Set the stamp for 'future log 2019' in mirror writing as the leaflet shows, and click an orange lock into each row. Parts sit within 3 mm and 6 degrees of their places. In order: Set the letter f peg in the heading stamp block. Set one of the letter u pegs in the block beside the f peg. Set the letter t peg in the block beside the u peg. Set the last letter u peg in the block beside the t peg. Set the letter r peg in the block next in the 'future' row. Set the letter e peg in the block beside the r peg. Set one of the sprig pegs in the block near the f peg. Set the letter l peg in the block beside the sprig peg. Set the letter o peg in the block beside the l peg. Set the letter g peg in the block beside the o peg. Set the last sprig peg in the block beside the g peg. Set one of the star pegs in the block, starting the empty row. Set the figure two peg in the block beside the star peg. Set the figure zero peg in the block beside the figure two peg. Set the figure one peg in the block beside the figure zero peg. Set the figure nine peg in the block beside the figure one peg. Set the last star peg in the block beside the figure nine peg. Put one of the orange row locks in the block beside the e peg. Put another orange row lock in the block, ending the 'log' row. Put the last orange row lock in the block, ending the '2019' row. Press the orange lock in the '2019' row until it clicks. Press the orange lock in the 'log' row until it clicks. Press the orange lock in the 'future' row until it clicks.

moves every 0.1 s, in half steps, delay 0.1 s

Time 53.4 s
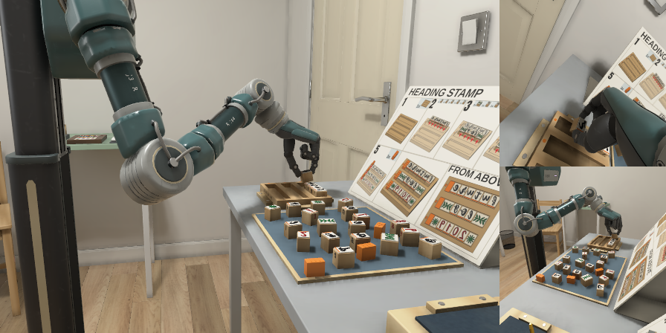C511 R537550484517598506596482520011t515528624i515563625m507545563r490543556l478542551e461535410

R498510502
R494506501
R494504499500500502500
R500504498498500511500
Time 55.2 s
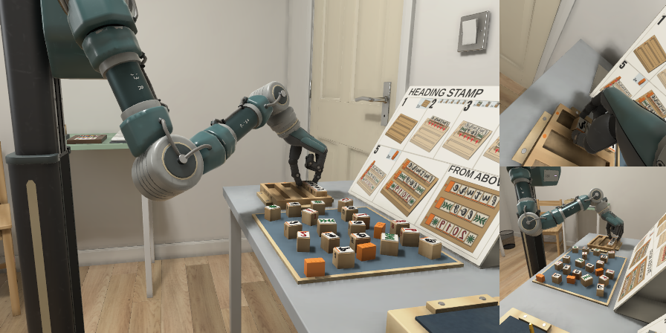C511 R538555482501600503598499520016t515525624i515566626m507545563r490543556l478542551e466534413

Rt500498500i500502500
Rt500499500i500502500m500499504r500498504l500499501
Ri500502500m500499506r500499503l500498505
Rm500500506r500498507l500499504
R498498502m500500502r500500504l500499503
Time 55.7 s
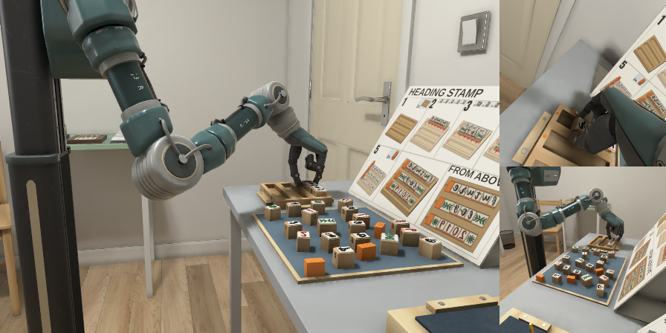C511 R538555482501600503598499520017t515524624i515569626m507544567r490542559l478540554e466534413

R498494502m500500502r500500504l500500502
R498490500m500500502r500500502
R498486500r500500502l501500502
R498482500498500500500m500500502
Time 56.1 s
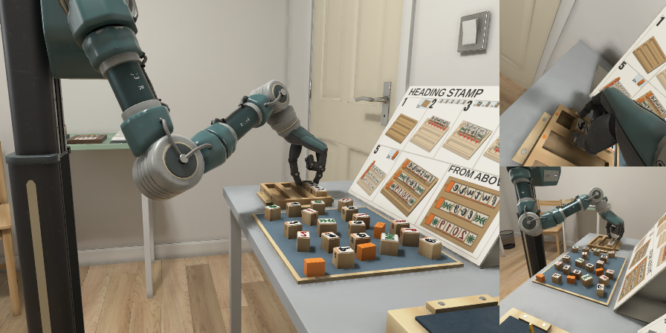C511 R538553482501600503598499520018t515524624i515570626m507544570r490541564l478540557e466533413

R498474502m500500502r500499501l500500502
R500470498r500499501l500500502
R500472488m499500502r500499501
R503476471500502500500e508490476
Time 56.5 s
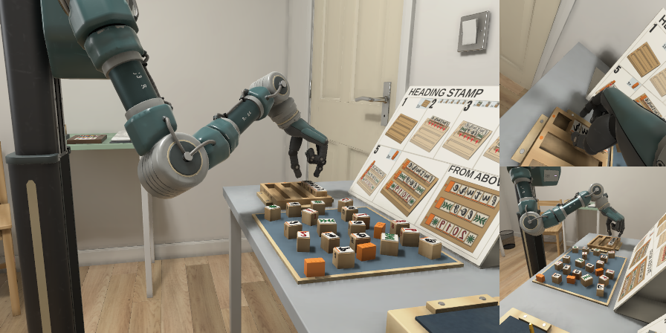C511 R538547481500600502598499520018t515524624i515570626m506544572r490540565l478540559e469532413

R505482454500506500500
R507488433500508500500m500500501
R510496413500510500500
R514498402500510500500
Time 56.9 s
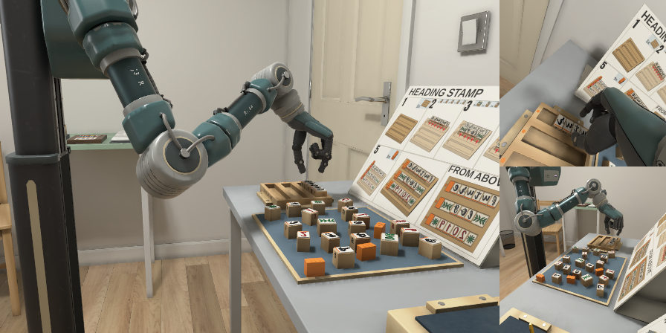C511 R540545470501600503599499516018t515524624i515570626m506544574r490540566l478540560e467530403

R513500398498510500500
R513500398498512500500
R513498400500512500500
R515498397500512500500
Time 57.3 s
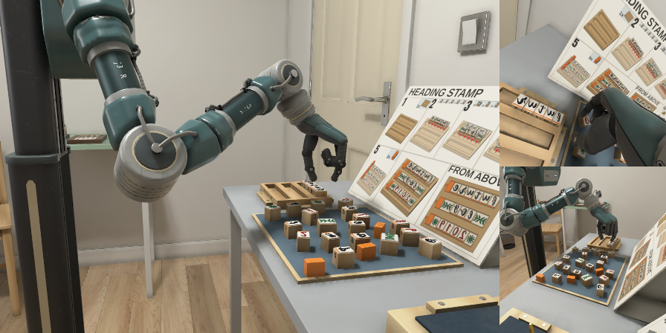C511 R543545445501600502600499506018t515524624i515570626m506544574r490540566l478540560e461526389

R515500397498512500500
R512502402498510500500
R511506410500510500500
R509510421500508500500e476474460
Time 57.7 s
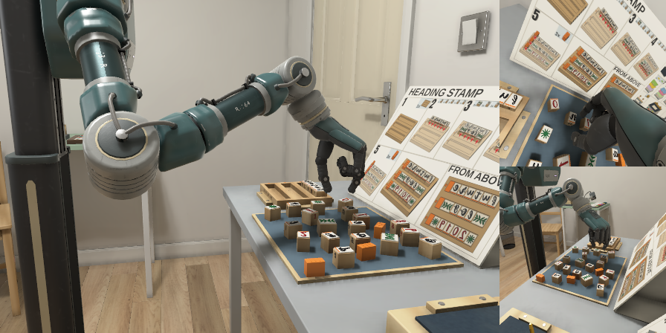C511 R546545425500600502600500499018t515524624i515570626m506544574r490540566l478540560e455521379

R508514437498506500500
R505514454498506498500
R503510473
R499506486500502500500
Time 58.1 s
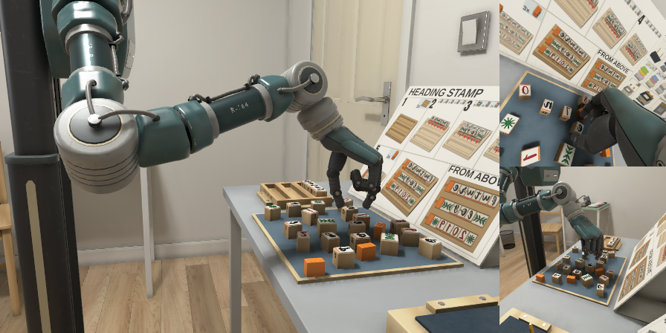C511 R548548412501600502600499495018t515524624i515570626m506544574r490540566l478540560e451518374

hold
hold
hold
R499506504t500499500i500501499
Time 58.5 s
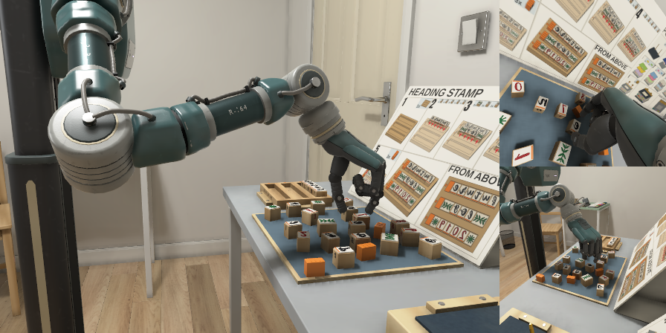C511 R548549411500600502600500494018t515524624i515570626m506544574r490540566l478540560e451518374

R497514505500502500500
R497522505i500501500
R496524503
R498520502
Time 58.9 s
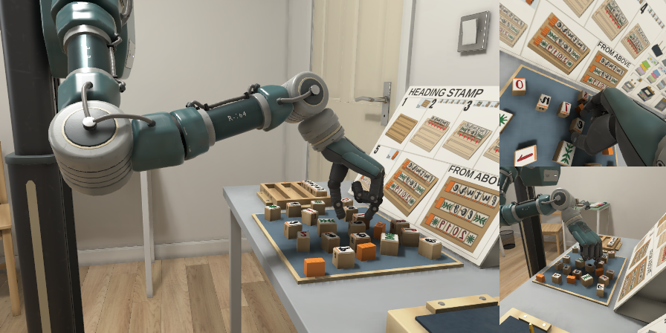C511 R548554412500600502600500493019t515523624i515571625m506544574r490540566l478540560e450519375

R498514500
hold
R498502502
hold
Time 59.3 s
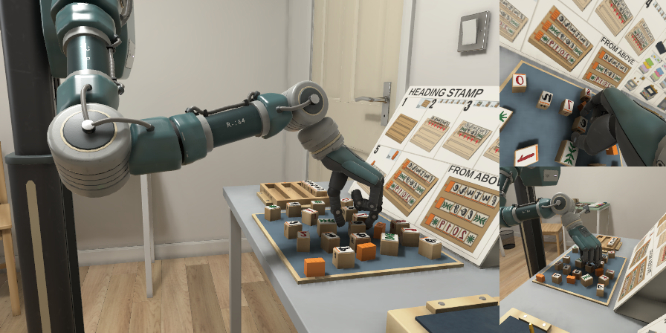C511 R548555412500600502600500493019t515523624i515571625m506544574r490540566l478540560e450520376

R498498502
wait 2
Rt500504500i500495500
hold
Rt500504500i500495500
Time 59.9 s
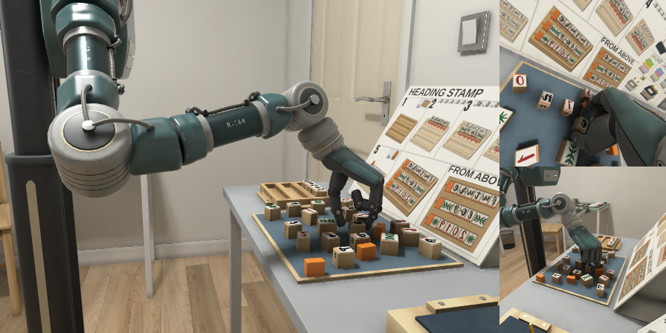C511 R548555412500600502600500493014t515526624i515567626m506544574r490540566l478540560e450520376

Rt500504500i500495500
Ri500495500
Ri500495499
Rt501511497i502488496m500500498r500500498l501500498
Rt502519494i503481493m500500497r500500497
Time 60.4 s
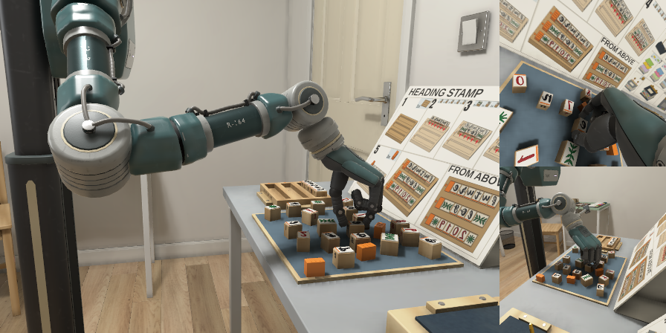C511 R548555412500600502600500493012t515527624i515564626m506544574r490540565l479540559e450520376

R498496500t502521493i503481493m500500497l501500497
R498488500t502522493i503480493m500500497r500500497
R498474502m500500497r500500497l500500498
R498462502m500500497r500500497l500500498
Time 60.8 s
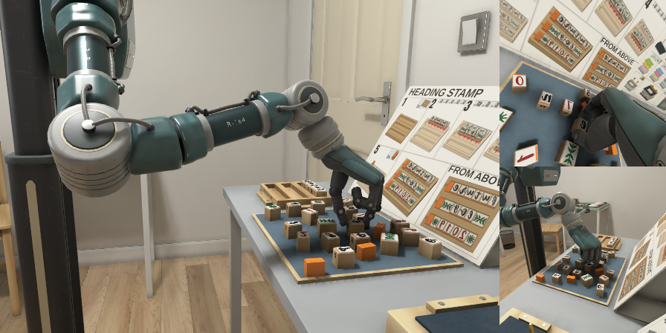C511 R548554412500600502600500493010t515529624i516564625m506544570r490540562l479540556e450519375

R497458505m500500497r500500497l500500498
R496462513
R493470528500496498500m500500497r500501497l500501498
R491476547499494496500
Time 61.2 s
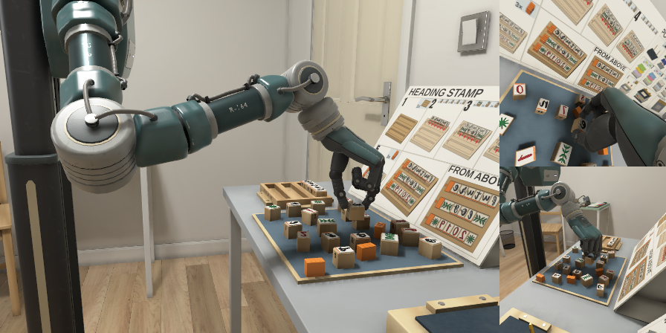C511 R548546414501600502600499494010t515529624i516564625m506544567r490540559l479540554e453518375

R487484568499494496500m500500497l500501498
R482490587499492496500
R480492598501490494500m500501498r499501499l500501499
R481494600501490494500
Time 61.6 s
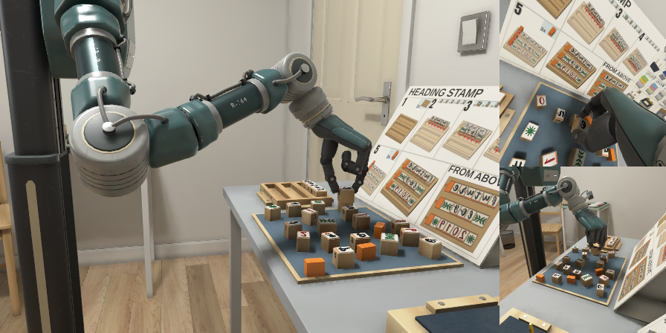C511 R545543429504600501600496499010t515529624i516564625m506544563r490541557l478541552e456523382

R480496598501490494500
R481496600501490494500r500502499l500500499
R481496600501490494500
R481496600500490492500
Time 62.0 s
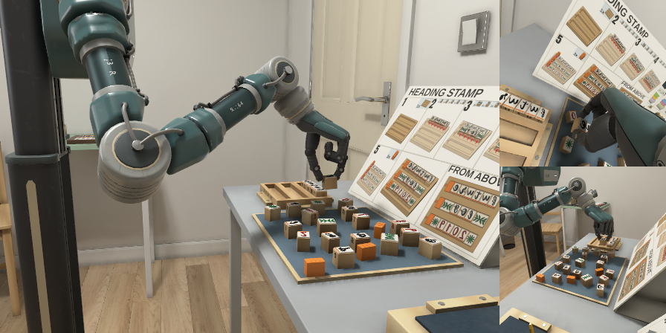C511 R542542450508600502599491507011t515529624i516564625m506545563r490543556l478542551e460529394

R480496598501490494500
R480496598501490494500
R482500595501490494500e517514556
R483506589501492494500e512512551
